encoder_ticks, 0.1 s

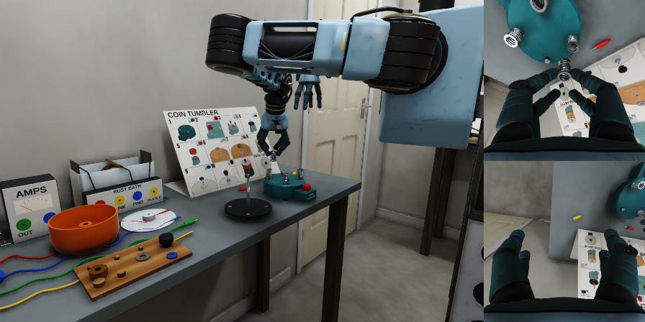R joints 108 63 -92 102 -79 103 131, 459 -297 273, 0 0 -100, 0 100 0, 112, tips 19 -66 131, 19 66 131, -19 66 131, -19 -66 131. L joints 98 21 -102 103 -96 62 124, 460 -43 142, 21 -26 -94, 77 64 0, 16, tips 18 16 132, 19 -16 131, -19 -14 131, -19 15 130. Torso joints 689. Base. Camera -21 740 321, 60 -77 -23, -79 -61 -1
3281,2763,1006,3211,1153,3214,3533,112,19,-66,131,19,66,131,-19,66,131,-19,-66,131,3159,2282,882,3216,953,2755,3462,16,18,16,132,19,-16,131,-19,-14,131,-19,15,130,689,0,0,2048

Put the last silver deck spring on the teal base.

3281,2763,1006,3211,1154,3214,3533,112,19,-66,131,19,66,131,-19,66,131,-19,-66,131,3127,2162,887,3119,944,2743,3447,1,18,13,131,19,-13,130,-19,-15,131,-19,15,131,689,0,0,2048
